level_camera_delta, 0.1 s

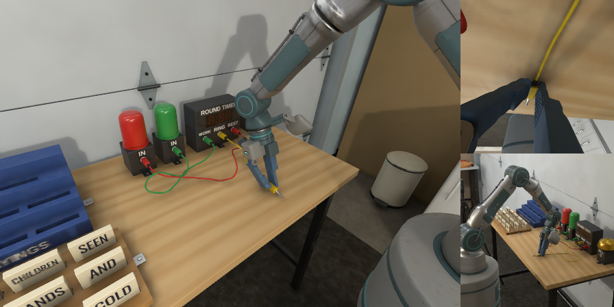R 142 454 545, 30 93 -21, 81 -13 57, 13. Base. Camera 471, 2 55 84, 100 -4 0

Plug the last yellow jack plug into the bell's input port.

R500492501500501500487
